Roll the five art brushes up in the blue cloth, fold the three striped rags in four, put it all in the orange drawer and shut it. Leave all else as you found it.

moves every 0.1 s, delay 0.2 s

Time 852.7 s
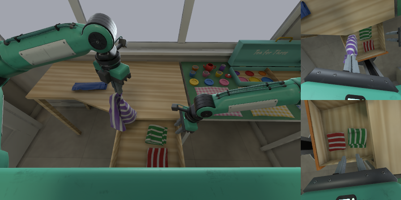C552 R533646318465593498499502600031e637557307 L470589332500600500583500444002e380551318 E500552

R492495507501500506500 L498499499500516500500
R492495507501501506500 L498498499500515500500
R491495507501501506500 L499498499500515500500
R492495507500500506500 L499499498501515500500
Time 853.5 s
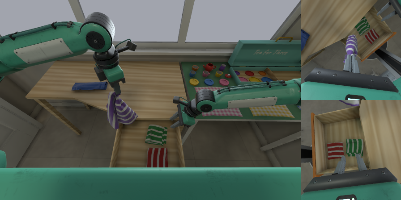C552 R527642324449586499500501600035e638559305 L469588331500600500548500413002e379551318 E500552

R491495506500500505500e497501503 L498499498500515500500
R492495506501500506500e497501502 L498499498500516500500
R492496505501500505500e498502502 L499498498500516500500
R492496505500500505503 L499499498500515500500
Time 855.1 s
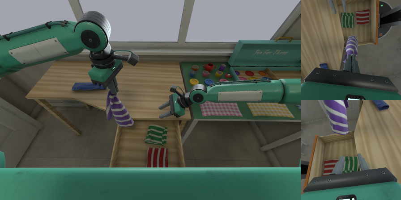C552 R511636337426568499499500600044e634566309 L466587330500600500458500409002e377553316 E500552

R488496506500500505500 L499499498500515500500
R488496506500500505500 L499499498500515500500e499498499
R489496506500500505500 L498499498500515500500e497491497
R490496506500500505503 L498498498500515500500e498488497
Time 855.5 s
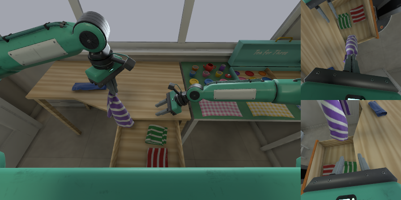C552 R507635340422563499499500600044e631569311 L466588330500600500442500419002e377553316 E500552

R489496506501500505500 L499498498500515500500
R489496505501500504500 L499499499500515500500
R490497505500500504500 L498500499500516500500
R491497505500501504500 L498499499500516500500
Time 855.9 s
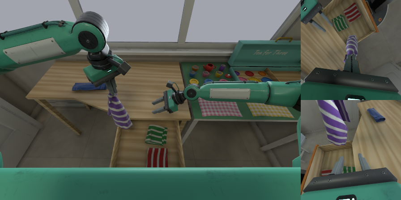C552 R502634343418557499499500600047e629574312 L465588330500600500424500436002e376551315 E500552

R492497504500500503500 L499498498500517500500
R492496504500500503500 L499498498500517500500e498500499
R493498503500500503500 L499499498500517500500
R494498502500500502503 L499499498500516500500
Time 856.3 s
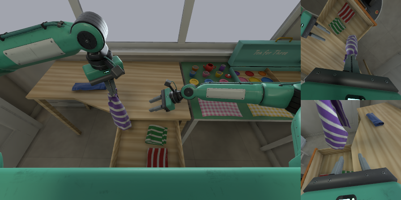C552 R499633345416553499499500600047e628577312 L465587330500600500412500453002e375551315 E500552

R495497502500500502500 L499499498500516500500
R496498502 L499499498500515500500
R497499501 L499499498500514500500
R498498500501500501500 L499499499500512500500
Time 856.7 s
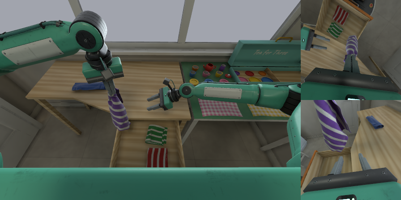C552 R497632346414551499499501600050e626580313 L464587329500600500403500475002e375552315 E500552

L499499499500510500500
L499499499500508500500
L499499498500506500500
L499499498500504500500
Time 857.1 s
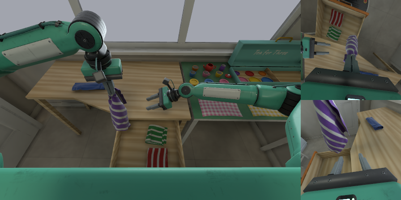C552 R496632347413550499499500600050e626580313 L464587329500600500400500491002e375552315 E500552

L500499499
hold
hold
hold
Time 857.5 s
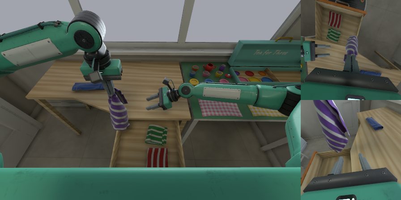C552 R496632347413550499499500600050e626580313 L463587329500600500400500496002e375553315 E500552

hold
hold
hold
hold
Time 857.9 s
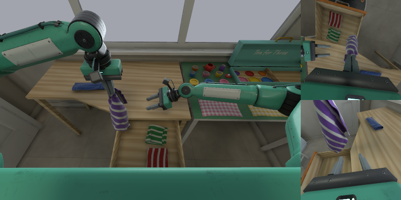C552 R496632347413550499499500600050e626580313 L463587329500600500400500496002e375553315 E500552

hold
hold
hold
hold
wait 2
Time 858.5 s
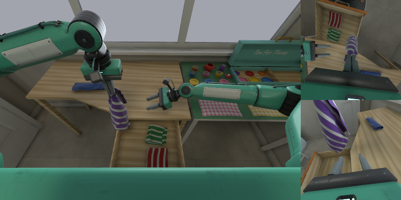C552 R496632347413550500499500600050e626580313 L464587329500600500400500496002e375553315 E500552

hold
hold
hold
hold
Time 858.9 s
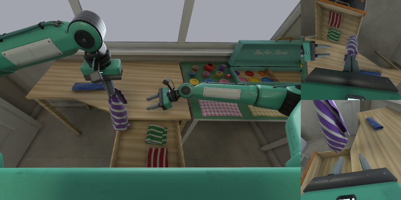C552 R496632347413550499499500600050e626580313 L464587329500600500400500496002e375553315 E500552

R496498500500500500497
R492496501500500500496
R487494501
R484493502e487494512
R482492502e484492514
R481493502500500500496
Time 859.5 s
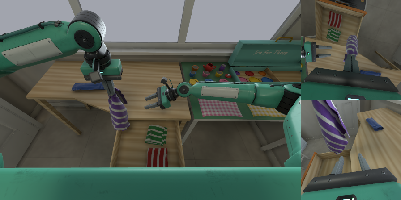C552 R491630348413550499499500600046e623579316 L463587329500600500400500496002e375553315 E500552

R481494502
R480494502
R481494501
R482496501500500500496
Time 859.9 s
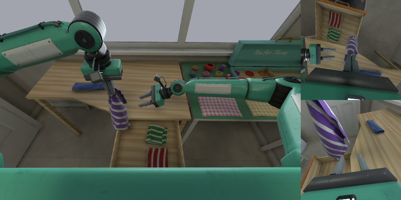C552 R483628349413550499499500600042e616576321 L464587329500600500400500496002e375553314 E500552

R483499500
R483501499e482494511
R482502499e482493511
R481502500501501500496e481497510
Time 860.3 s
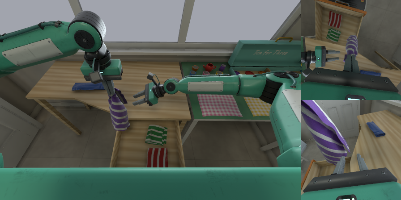C552 R476628349413550499499501600038e609574326 L464587329500600500400500496002e375553314 E500552

R482503499
R484503499
R485503499
R487503499500500500496
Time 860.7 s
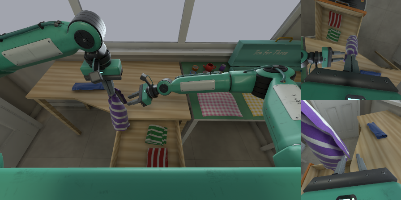C552 R469629349413550500500500600034e602573329 L464587329500600500400500496002e375553314 E500552

R491502499
R495501499
R498500499
hold
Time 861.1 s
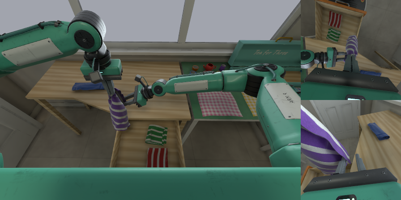C552 R464630349413550499500501600030e598574331 L464587329500600500400500496002e375553314 E500552

R500499499
hold
R500499499500500500492
hold
hold
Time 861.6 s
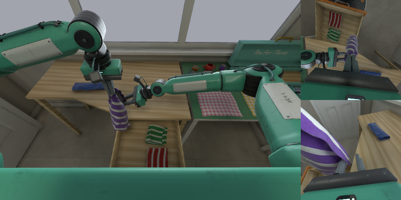C552 R464631349413550499500501600028e597574331 L464587329500600500400500496002e375553314 E500552

R501499498501500500493
hold
hold
hold
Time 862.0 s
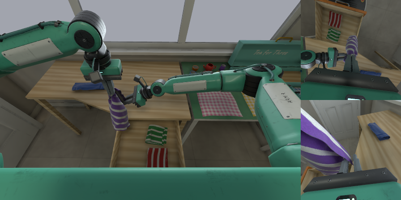C552 R464631349413550500500500600015e598573331 L464587329500600500400500496002e375553314 E500552

R500499499500500500494
hold
R500499499500500500497
hold
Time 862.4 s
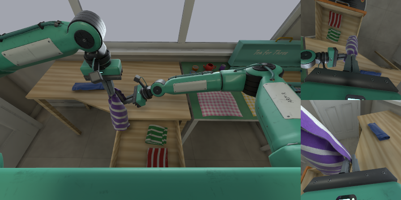C552 R464631349413550500500500600008e597573331 L464587329500600500400500496002e375553314 E500552

hold
hold
hold
hold
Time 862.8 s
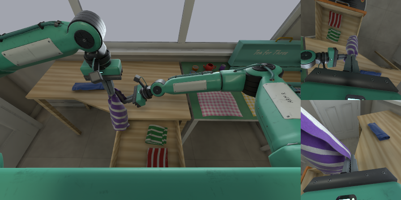C552 R464631349413550500500500600002e597573331 L464587329500600500400500496002e375553314 E500552

hold
hold
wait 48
R503499498 L500499499501502500500
R506498498500500499500 L499500500501503500500
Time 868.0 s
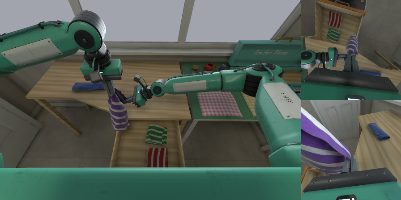C552 R464631349413550500500500600002e597573331 L464587329500600500400500496002e375553314 E500552

R509497499500500498500 L499500500500504500500
R509497499500500498500 L499500501500504500500
R511497498500500498500 L498501501500505500500
R512496498500500498500e508492498 L497501502500506500500
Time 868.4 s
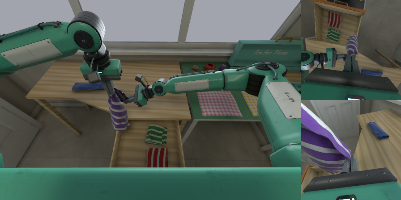C552 R467630350414552500500500600002e600571331 L463587330500600500400500501002e375553314 E500552

R513495499500500497500 L497501502500507500500
R513495499500500497500 L497501502500508500500
R514495498500500497500 L497502502500508500500
R516495499500500496500 L497502502500508500500
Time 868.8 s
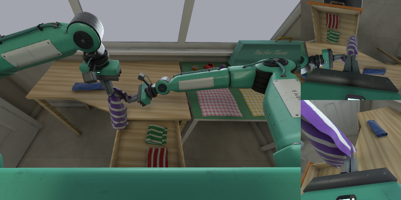C552 R472629349416555500500500600002e603567330 L461588331500600500401500511002e373554313 E500552

R515495499500500496500 L497502502501508500500
R514494499500500496500 L497502503501508500500
R514494498500500496500 L497502503500508500500
R514493499500500496500 L497502503500508500500
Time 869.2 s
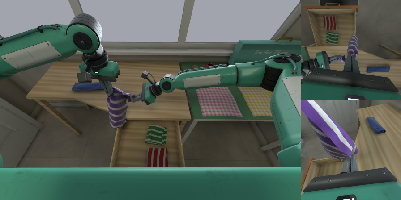C552 R478627349419559500500500600002e607562328 L460590332500600500403500522002e372556312 E500552

R513494499500500496500 L498502502500508500500
R512495498500500496500e504489499 L498502502500507500500e498500499
R510494499500500496500 L498502503500507500500
R509493499500500496500 L497502503500506500500
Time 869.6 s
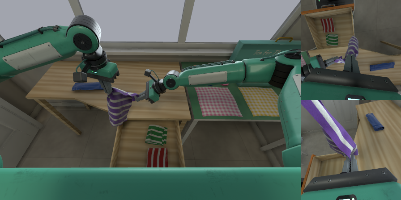C552 R483625349423564500500500600002e610557327 L459591334500600500406500533002e371556311 E500552

R510493498500500495500 L498502503500506500500
R510493498500500495500 L498502503500506500500
R509492498500500495500 L498502503501507500500
R509492499500500495500 L498503503501507500500
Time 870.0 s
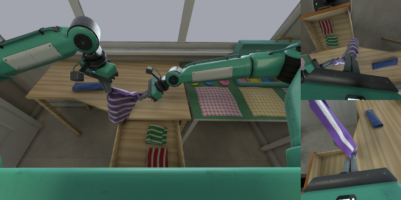C552 R487622349427569500500500600002e611551326 L458592335500600500409500541002e371557311 E500552

R509491498500500494500 L498503503500507500500
R509491498500500494500 L498503504500506500500
R509491498500500494500 L498503504500506500500
R509491498500500494500e497484499 L498503504500506500500
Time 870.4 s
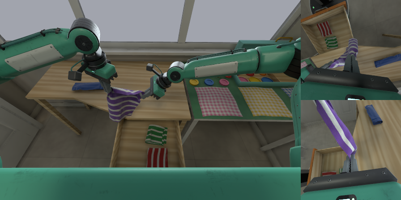C552 R491619349434575500500500600002e611545326 L456594338500600500414500551002e370558310 E500552

R508491498500500494500 L498503504500507500500
R507490498500500494500 L498503504500507500500
R507490498500500494500 L498503503501507500500
R507491498500500494500 L498503503501507500500
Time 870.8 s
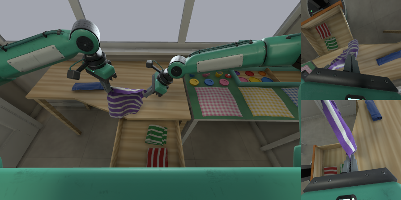C552 R494616348440580499500500600002e611539325 L456595339500600500419500558002e370559310 E500552

R506491498500500495500 L499503503500507500500
R505491498500500495500 L499503503500507500500
R505491498500500495500 L499503504500507500500
R505490498500500494500 L499504504500508500500
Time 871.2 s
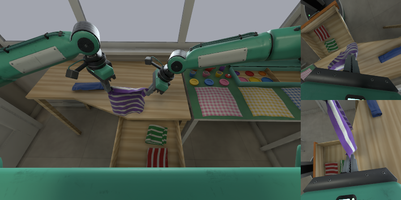C552 R496612348446584499500500600002e610534324 L455597341500600500425500566002e370560310 E500552

R505490498500500494500 L499504504500508500500
R505489498500500494500 L499504504500509500500
R505489497500500494500 L499504504501509500500
R505489497501500494500e491486499 L500504504501509500500
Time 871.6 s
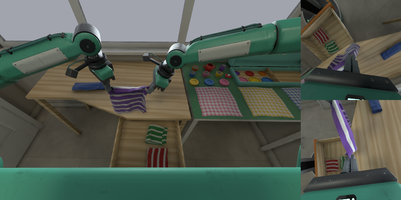C552 R499609348454589499500501600002e608529323 L454599343500600500433500574002e370561310 E500552

R504490497500500494500e492486499 L499504503500509500500
R504490498500500494500 L499504503500509500500
R503491498500500495500 L499503503500508500500
R503493498500500496500 L500502503500506501500
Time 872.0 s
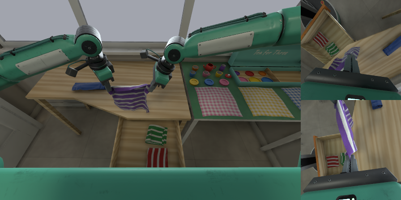C552 R500605347461592500500500600002e606522323 L454601345500600500444500583002e370562310 E500552

R502495498500500497500 L501501502500504501500
R502496499 L501501500500503500500
L500500499
L500499499
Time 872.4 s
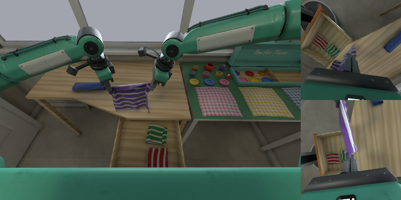C552 R501603347466594500499500600002e604520322 L454602346500600500449500586002e370563310 E500552

hold
hold
hold
hold
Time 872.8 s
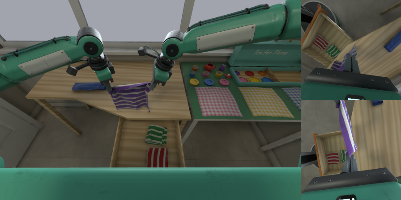C552 R501603347466594500500500600002e604520322 L453602346500600500450500586002e370563310 E500552

R501499499
hold
hold
hold
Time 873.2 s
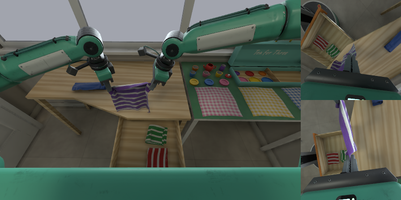C552 R501603347466594500500500600002e604520322 L454602346500600500450500586002e370563310 E500552

hold
hold
hold
hold
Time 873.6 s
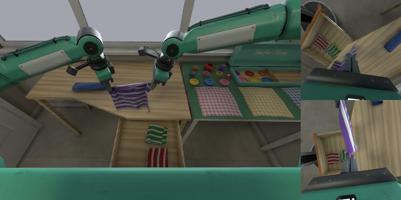C552 R501603347466594500500500600002e604520322 L454602346500600500450500586002e370563310 E500552

hold
hold
hold
hold
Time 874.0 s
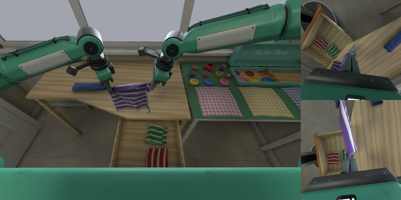C552 R501603347466594500500500600002e604520322 L454602346500600500450500586002e370563310 E500552

hold
hold
hold
hold
